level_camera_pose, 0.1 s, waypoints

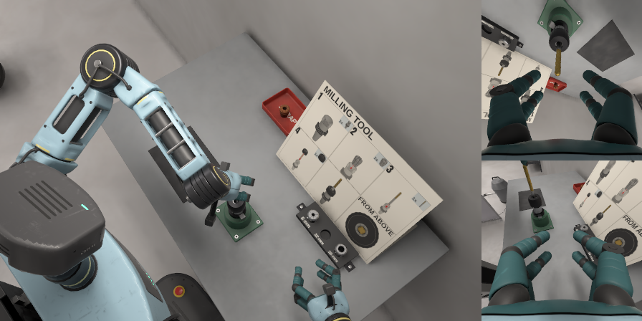R 125 988 204, -26 50 83, 95 0 30, 33, tips 18 -25 131, 19 24 131, -19 25 131, -19 -25 131. L -58 931 408, 14 90 42, -95 1 31, 60, tips 19 38 131, 19 -38 131, -19 -39 131, -19 38 131. Base. Camera 1189, -3 89 45, 100 4 0
R531747301474550583595500530033t500500500i500500500m500500500r500500500 L485733352514590542405501531060t500500500i500500500m500500500r500500500 B500500500

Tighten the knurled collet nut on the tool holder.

R531747301474550583595500530034m500499500 L475728372506597525402501520060
